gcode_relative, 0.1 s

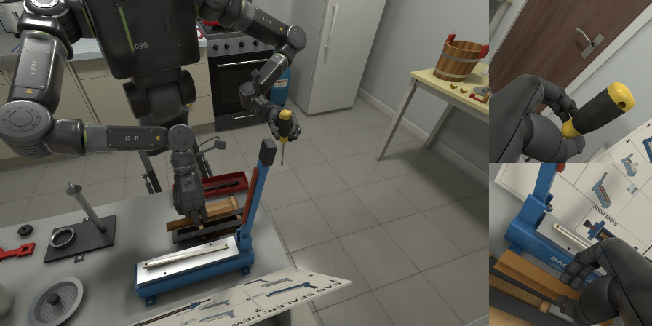R 463 -75 91, 1 0 -100, 96 -30 1, 13, tips 14 33 124, 24 60 125, 6 61 125, -9 41 58, -21 40 52. L 443 219 237, 81 -55 -20, -56 -83 0, 20, tips 15 -29 124, 23 -63 125, 6 -65 125, -10 -43 56, -22 -42 51. Base. Camera 877 -176 659, -63 38 -68, 52 85 -1

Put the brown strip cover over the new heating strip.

T1 G91 G1 X8.1 Y-18.6 Z4.4 A0.3 B0.3 C0.8 S0.0
T1 M100 (ring) -0.9 1.5 -1.3
T2 G91 G1 X-0.1 Y-0.5 Z0.1 A0.0 B0.0 C0.0 S5.7
